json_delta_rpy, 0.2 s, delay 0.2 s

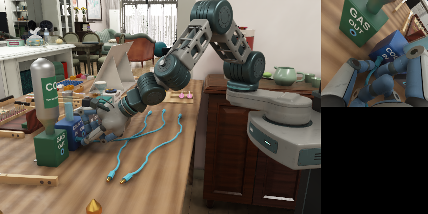R 719 6 35, 72 -25 -64, -32 -95 1, 3, tips 0 -12 158, 21 0 125, 0 9 158, 23 0 99. Base. Camera 616 819 380, -14 -95 -29, -99 15 0

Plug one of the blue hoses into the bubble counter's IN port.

{"arm": {"position": {"x": -0.5, "y": 0.1, "z": 0.3}, "grip": 0.00, "thumb": {"thumb_x": 0.0, "thumb_y": -0.8, "thumb_z": -0.8}, "middle": {"middle_x": 0.0, "middle_y": 9.5, "middle_z": 4.3}}}
